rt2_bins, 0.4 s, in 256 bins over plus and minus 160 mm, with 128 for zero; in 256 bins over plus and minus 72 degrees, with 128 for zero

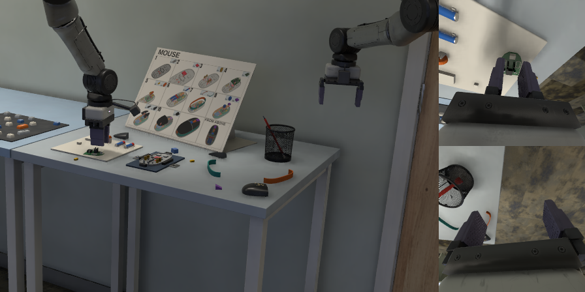R 54 -265 197, 0 0 -100, -43 -90 0, 94. L 258 388 49, 0 0 -100, -85 53 0, 25. Base. Camera -1479 734 542, 89 -37 -27, -36 -93 6

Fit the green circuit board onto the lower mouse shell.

0 128 128 128 128 128 128 0 128 128 121 128 128 128 186 128 128 128
